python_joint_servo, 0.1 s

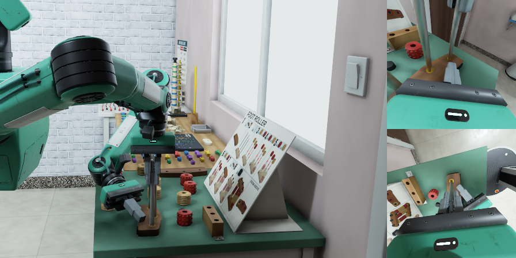R joints 119 38 -115 120 -73 74 160, 475 -144 145, 0 0 -100, -100 -8 0, 11. L joints 97 9 -131 127 -11 -62 -62, 443 -116 32, 57 -72 -39, -79 -62 -1, 0. Torso joints 499. Camera 499 -1318 523, 6 98 -20, 100 -6 3
right.servo_j([2.085, 0.664, -2.010, 2.102, -1.277, 1.288, 2.797])
right.gripper.move(0.011)
left.servo_j([1.690, 0.154, -2.282, 2.220, -0.200, -1.079, -1.075])
left.gripper.move(0.000)
torso.move(0.499)

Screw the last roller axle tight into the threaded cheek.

right.servo_j([2.085, 0.663, -2.008, 2.098, -1.268, 1.293, 2.791])
right.gripper.move(0.000)
left.servo_j([1.690, 0.149, -2.286, 2.213, -0.181, -1.067, -1.076])
